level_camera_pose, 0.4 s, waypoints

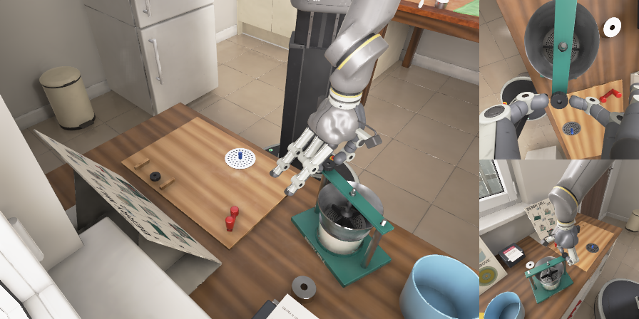R 198 540 564, -1 100 0, -89 -1 -46, 34, tips 0 -30 158, 30 124 157, 0 28 160, -30 123 159. Base. Camera 1461, 0 68 74, 100 1 0
R549635391499600500411499454034t500500500i500500500m500500500r500500500 B500500500

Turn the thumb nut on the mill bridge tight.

R549635391500600500470500405034m500499500r500503497
